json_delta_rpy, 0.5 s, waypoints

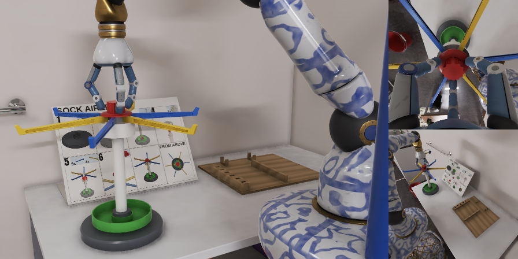R 505 271 1075, 1 0 -100, -76 -64 0, 54, tips 0 -35 146, 30 17 146, -30 17 146. Base. Camera -266 741 1217, 72 -66 -22, -68 -73 -1

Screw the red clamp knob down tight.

{"arm": {"position": {"x": 1.4, "y": -1.5, "z": -0.1}, "rotation": {"roll": -0.2, "pitch": 0.6, "yaw": 59.2}, "thumb": {"thumb_x": 0.0, "thumb_y": -0.6, "thumb_z": -0.1}, "index": {"index_x": 0.0, "index_y": 0.2, "index_z": -0.8}, "middle": {"middle_x": 0.0, "middle_y": -0.1, "middle_z": -0.1}}, "base": {"forward": 0.2, "left": 0.2, "turn_left": 0.0}}
